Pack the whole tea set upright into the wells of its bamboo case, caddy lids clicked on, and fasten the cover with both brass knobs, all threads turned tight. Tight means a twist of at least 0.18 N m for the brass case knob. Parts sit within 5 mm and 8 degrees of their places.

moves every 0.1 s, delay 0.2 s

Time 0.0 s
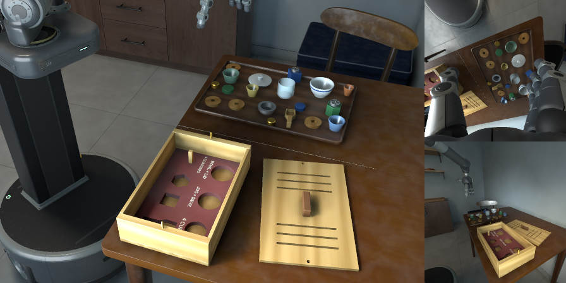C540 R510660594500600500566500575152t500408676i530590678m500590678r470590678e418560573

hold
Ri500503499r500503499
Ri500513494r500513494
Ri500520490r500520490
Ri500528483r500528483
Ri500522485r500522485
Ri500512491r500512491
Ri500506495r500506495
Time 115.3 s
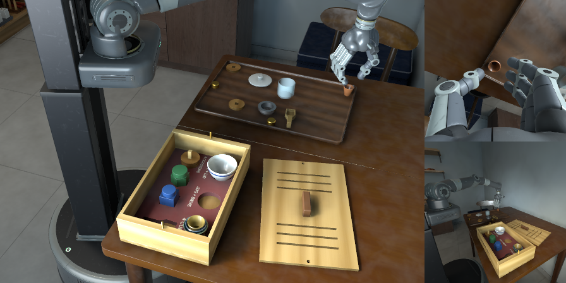C540 R620714592496600499401496484046t500464676i530533678m500533678r470533678e526627587

R500518500
R500517501t500501500
R500515501
R501512500
R500508500
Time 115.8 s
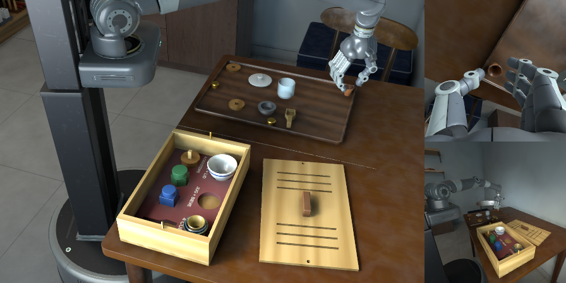C540 R621721592496600499401496484044t500465676i530532678m500532678r470533678e527631587

R500506500
hold
hold
hold
hold
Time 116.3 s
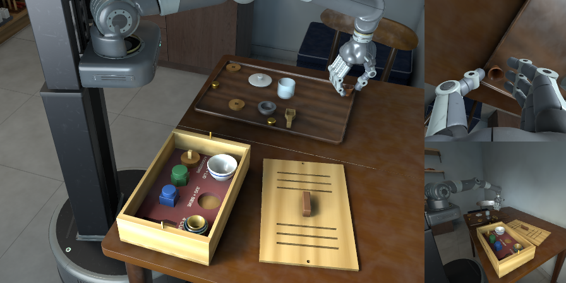C540 R621725592496600499401496484044t500465676i530532678m500532678r470533678e527634586

Rt500504500i500496500m500495500r500496500
Rt500505500i500495500r500495500
Rt500505500i500495500m500495500r500495500
Rt500505500i500495500m500494500r500495500
Rt500505500i500495500r500495500
Rt500502500i500499500m500498500r500499500
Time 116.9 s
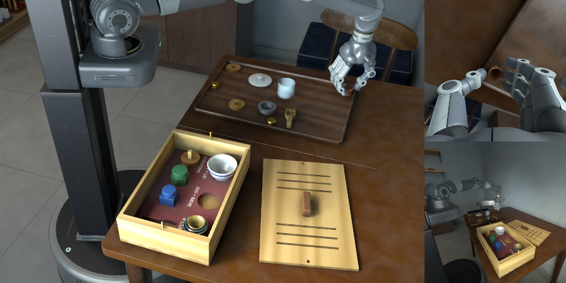C540 R621725592497600499401496484034t500470676i530528678m500527678r470528678e527634586

Rt500506498i500498499m500497498r500498499
Rt500510497i500497499m500494498r500497499
R499499499i500496499r500496499
R496492494t500510497i500495499m500491498r500495499
R491484488500502500500m500489497
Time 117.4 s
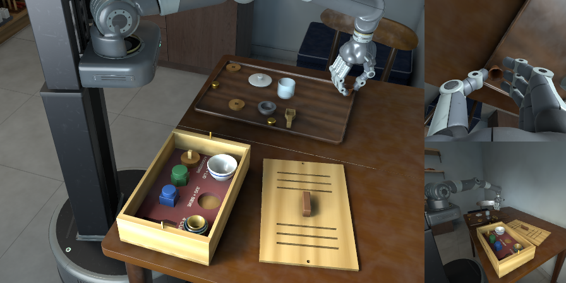C540 R621725592497600499401496484029t500474675i530523677m500526678r470523677e527634586

R483483479500505500500r500497499
R476486472500506500500t500507498
R471488466500507500500t500505499m500491498
R466489460500509501500r500501500
R463491454500510501500t500504499i500501500r500501501
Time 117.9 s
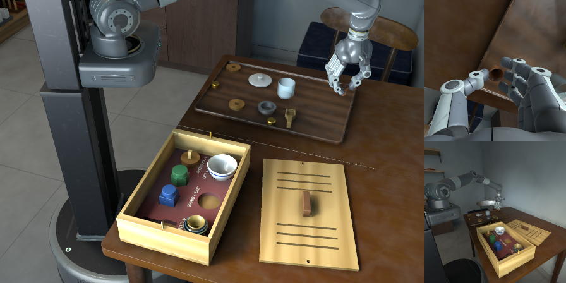C540 R613718581497600500400497491028t500476675i530519677m500527679r470519676e523618590

R461493452500510501500t500504499m500492498
R460493451499510501500t500503499i500502501r500501501
R460493452499510501500t500502499m500493498r500501500
R460492451500511501500r500501500
R460492451500511501500t500502500m500492498
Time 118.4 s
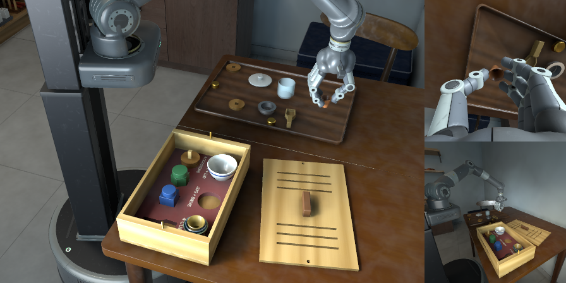C540 R592713556497600500401497510029t500475675i530520677m500527679r470520677e514597587

R460493450499510501500t500504499m500492498
R460493452500510501500t500506499i500499500m500491498r500499500
R461493451500510501500m500492498
R461493451499510501500t500505499
R461493452499511501500t500504499i500501500m500493498r500501500
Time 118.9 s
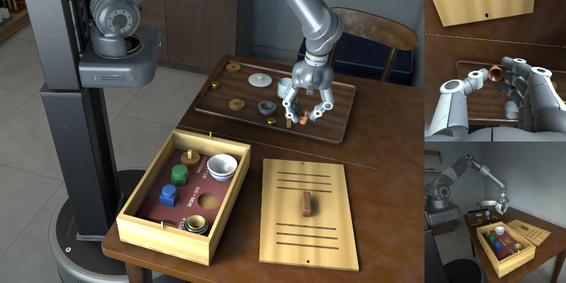C540 R570709529497600502405497530029t500474676i530521677m500526679r470521677e509585579

R461493453500510501500t500502499m500494498
R460492451500510500500t500501500m500495499r500502501
R460493451500510500500i500502501e494490473
R461492452500510501500t500503499i500501500m500494498e495492472
R461493452500511501500m500495499
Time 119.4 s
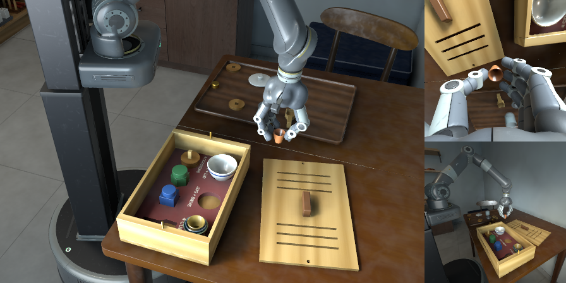C540 R548705502498600502412497548029t500473676i530521677m500526679r470522678e505578567

R460493451499511500500t500503499
R460493451499510500500
R460493452500510501500m500494498
R461493452500510501500
R461493452500510500500
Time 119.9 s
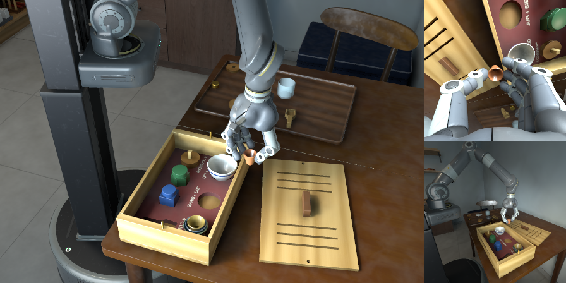C540 R527702474498600502424497564029t500473676i530522677m500526679r470522678e503575551

R461493452499510500500t500504499
R462495454499510500500i500499500
R467499459499509500500m500494499
R471505464499508500500
R476512471500506501500
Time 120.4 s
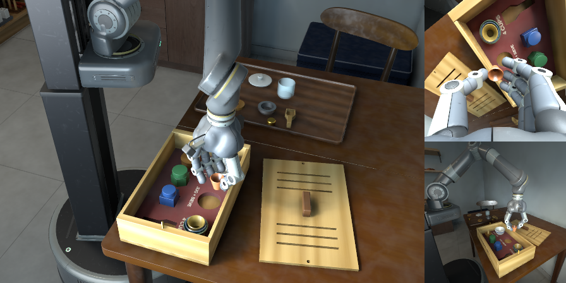C540 R506698448498600503437497578029t500473676i530522677m500526678r470522678e502578533

R482516478500505500500
R489518486499503500500t500503499i500501500m500495498
R493517493499502500500
R497514497t500502500m500495499
R500510499t500503499
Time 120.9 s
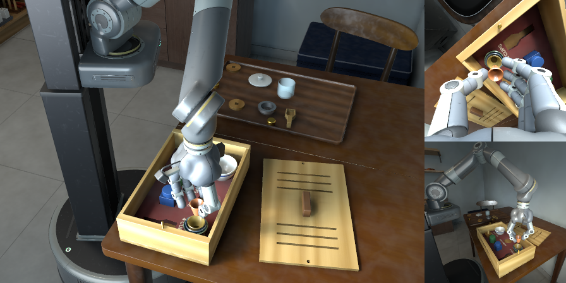C540 R496706436498600503445496583029t500473676i530521677m500526679r470522678e502585518

Rt500504499m500494499
hold
Rm500495498
Rt500503499
hold
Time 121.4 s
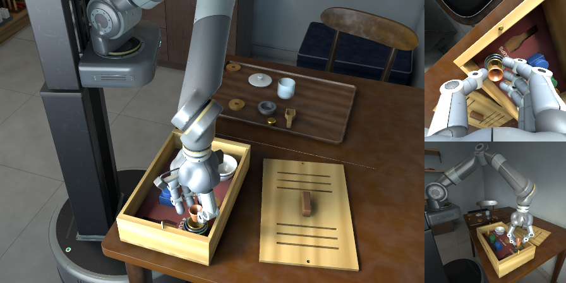C540 R495710435498600503445497584029t500473676i530522677m500526679r470522678e503588516

hold
R499501500500500501500t500504499m500494499
R499503499t500505499i500499500
R500505500r500499500e499501496
R500506500r500499499
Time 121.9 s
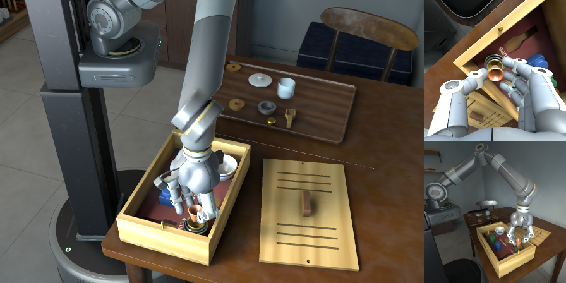C540 R495710435497600503446496584029t500473676i530522677m500526678r470522678e503588516

R499508500t500503499
R500511500t500502499i500501500m500495498r500501499
R500511500r500501500
R500510500t500501500m500495499
R500507500t500504499m500494498
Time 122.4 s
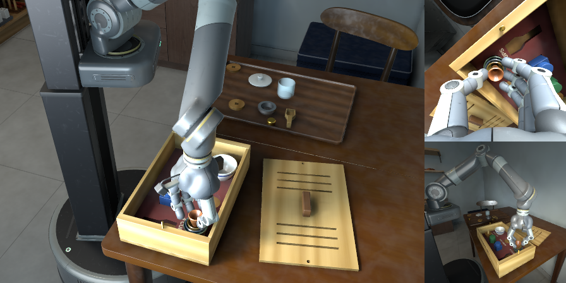C540 R495715435497600503446496584029t500473676i530521677m500526679r470522677e504590515

R500505500t500507498i500498500m500492498r500498500
Rt500508498
Rm500493499
Rt500506499
Rt500504499m500494499r500501500
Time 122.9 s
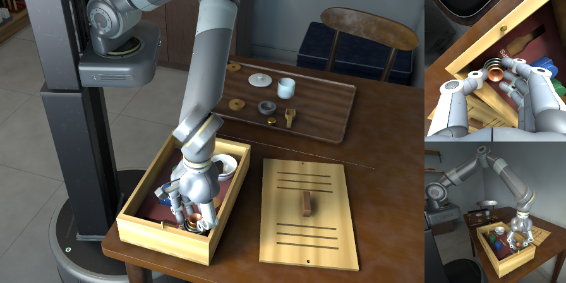C540 R495717435497600503446496584028t500474676i530521677m500526678r470521677e504591513

Rt500502499i500501500m500495499
Rt500501500m500498500r500501500
Rt500499500m500501500
Rt500498500i500502500m500502500r500502500
Rt500497500i500503500m500504500r500503500
Rt500496500i500505500m500504500r500505500
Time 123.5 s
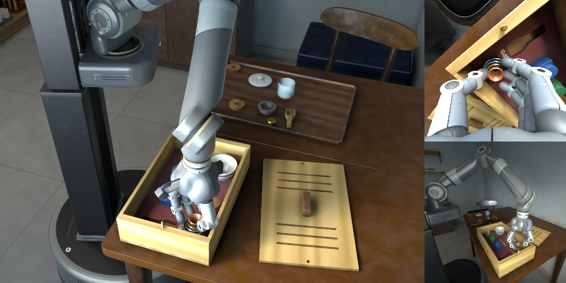C540 R495717435497600503446496584031t500473676i530521677m500527679r470521677e504591513

Rt500496500m500504500
Rm500501500r500502500
R500498501t500499500i500503500m500499500r500502500
R501489502500499500500i500502500r500501500
R503479506500498500500r500501500
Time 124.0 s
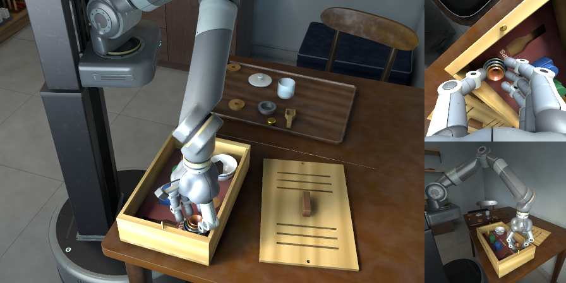C540 R495717435497600503446496584039t500469676i530526678m500531679r470526677e504592513

R509471520500496500500r500502501
R516469535501492500500i500501501
R523477547501489500500m500499500
R526488554500488501500i500501500m500499499
R527496556500487501500
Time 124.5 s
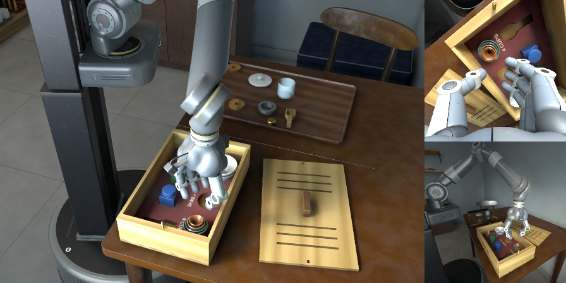C540 R500705446498600502438497578038t500469676i530528678m500530679r470528678e502582524

R528499557501486500500
R527500558501487500500e489484537
R527500557501487500500
R527500557501486500500
R527500557500487500500
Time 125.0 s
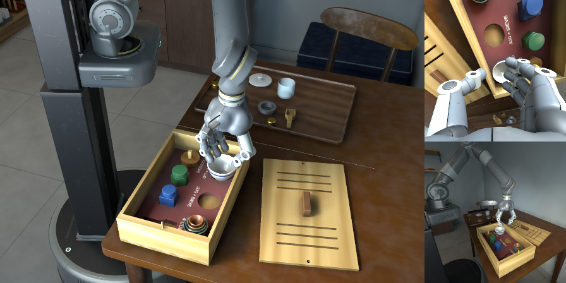C540 R515703477497600501420497560037t500469676i530529678m500529678r470528678e498571548

R527500557500487500500
R527500558501487500500
R527500557501487500500
R527500557501486500500
R527500557501486500500
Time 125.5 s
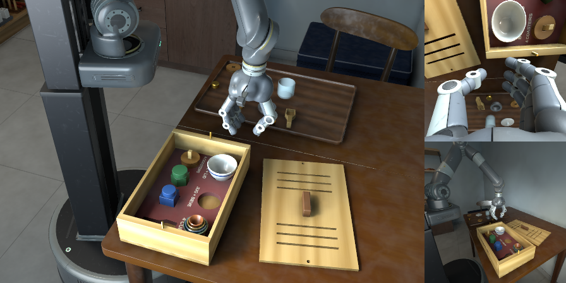C540 R529703509496600500408496538037t500469676i530529678m500529678r470528678e492566567

R527500557501487499500
R527500557500487499500e493501520
R527500556500487500500
R527500556501487500500
R527500557501486499500
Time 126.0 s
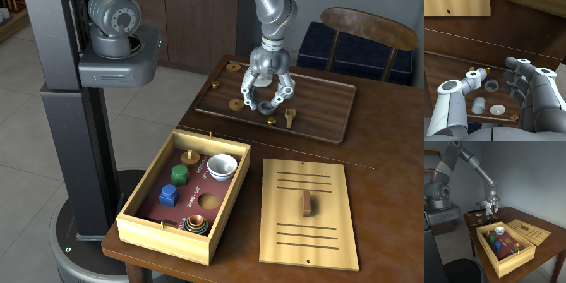C540 R544703541497600499401497513037t500469676i530529678m500529678r470528678e487566581

R526500557501486499500
R526501557501487500500
R526503554501488500500
R525505550500488499500
R520510541500490499500
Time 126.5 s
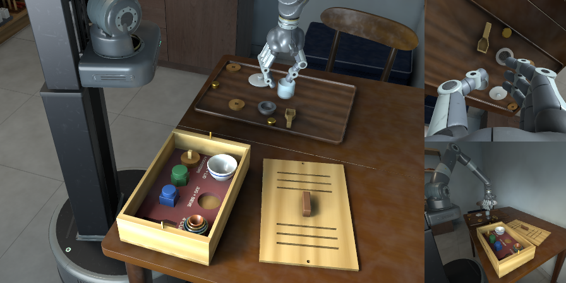C540 R558703573496600499401496487037t500469676i530529678m500529678r470528678e487571593

R514513531501493499500
R508514518501496500500
R504512507501498500500
R501507502
hold
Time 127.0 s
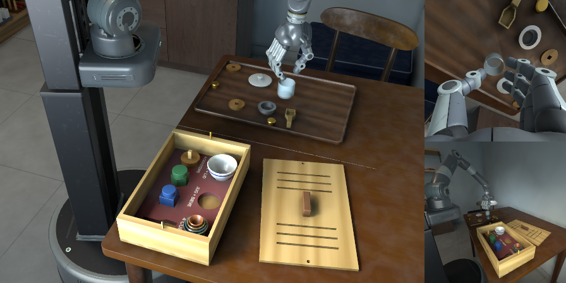C540 R566709590497600499404496474037t500469676i530529678m500529678r470528678e491579602

hold
hold
hold
hold
R500505500t500496500i500504500m500504500r500505500
R500510500t500488500i500513500m500512500r500513500
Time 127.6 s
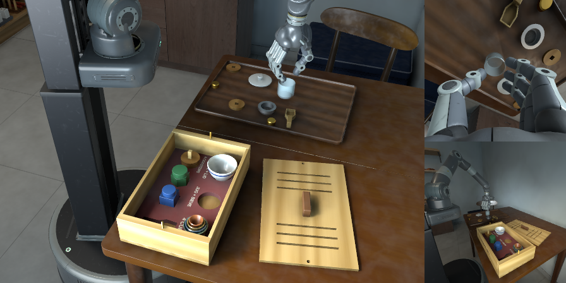C540 R567710590497600499404497473037t500469676i530529678m500529678r470528678e492580602

R501512500t500486500i500514500m500514500r500514500
R500511499
R500511500
R500511500
R500511500r500501500
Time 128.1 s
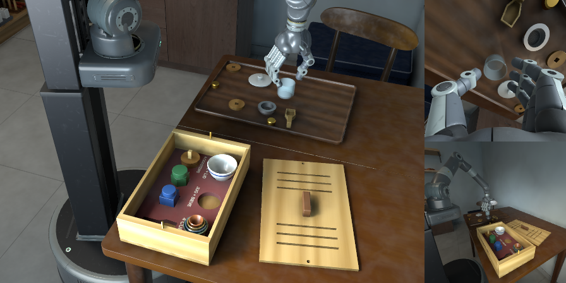C540 R567715590497600499404497473063t500456676i530542678m500542678r470542678e494582602

R500510500
R500508500
R500506500
hold
hold
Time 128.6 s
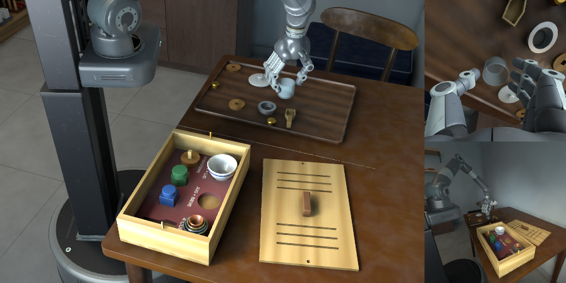C540 R567721590497600499404497473065t500455676i530543678m500543678r470543678e497585603

R500500500
hold
Rt500504500i500496500m500496500r500496500
Rt500505500i500495500m500495500r500495500
Rt500505500r500495500
Rt500505500i500495500m500495500r500496500
Rt500503499i500499500m500498500r500498500
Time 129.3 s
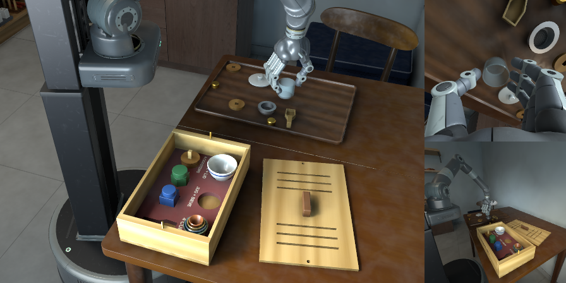C540 R567721590497600499404497473059t500458676i530540678m500540678r470540678e497586603

Rt500507498i500497499m500497499r500497499
Rt500511497i500496499m500495499r500495499
Ri500496499m500494499
R499498499t500510499i500495500m500491499r500495500
R497491494t500508499m500489499
R494484487500499499500t500506499i500498500m500491499
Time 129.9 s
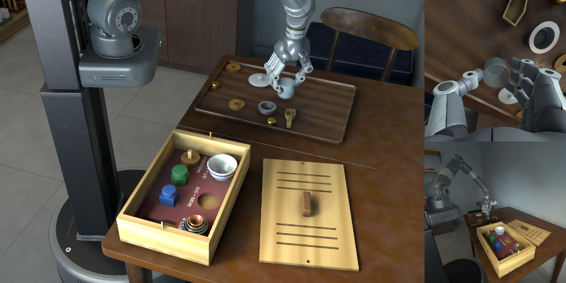C540 R567722590497600499404497473053t500464675i530534677m500540678r470534677e497586603

R487480474500498500500t500503500i500500501m500491499r500501500
R480480461500497500500t500502500i500502501m500492499
R476483451500496500500t500501500m500493499r500502500
R473486447500496500500t500501500i500502500m500494499r500502500
R473488446500496501500t500501500i500502500
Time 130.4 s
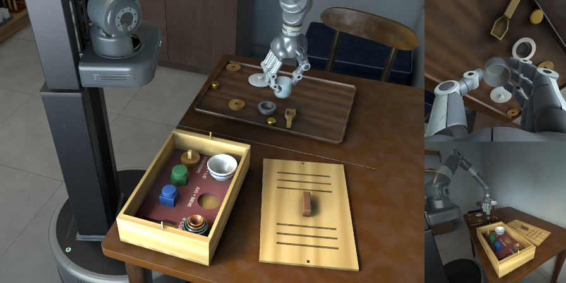C540 R561714579498600499404498471053t500464676i530532678m500540679r470532678e493577597

R473489446500496501500t500501500i500502500m500495499r500502500
R473489446499496501500t500501500
R473489446499496501500e490485469
R473489447500496500500i500501500e490486468
R473490446500496500500e491488471
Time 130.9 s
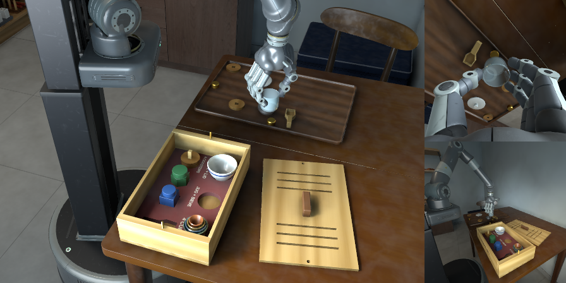C540 R547707550498600499407498463054t500462676i530534678m500539678r470534678e487566581

R473490446499496501500t500501500m500496500
R473489446499495501500
R473489446500495500500
R473489446500496500500
R473490447499496501500
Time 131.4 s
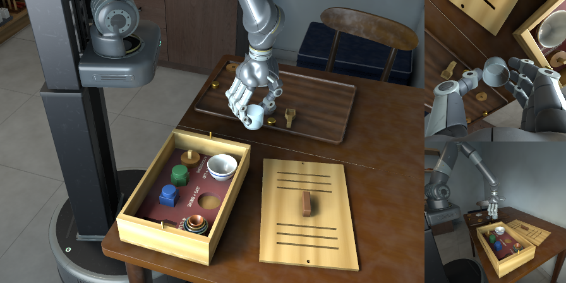C540 R532701520498600499411498455055t500461676i530535678m500539679r470534678e482560564

R474490447499496501500
R473489446499496500500
R473490446500496500500
R473494447500496500500
R475501449499496500500
